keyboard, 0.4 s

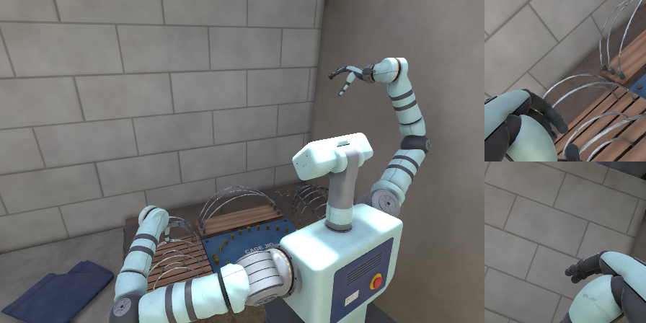R 362 139 1057, -62 70 35, -17 -55 82, 81, tips 13 -10 103, 18 89 104, 3 90 105. L -284 666 806, 10 99 12, 35 7 -94, 8, tips 14 -23 90, 15 -52 91, 5 -37 62. Base. Camera 827, 0 40 92, 100 0 0

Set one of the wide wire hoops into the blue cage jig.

L> a1 f19 w1 x8 thumb 0 1 1 index -1 -7 4 middle 0 0 2
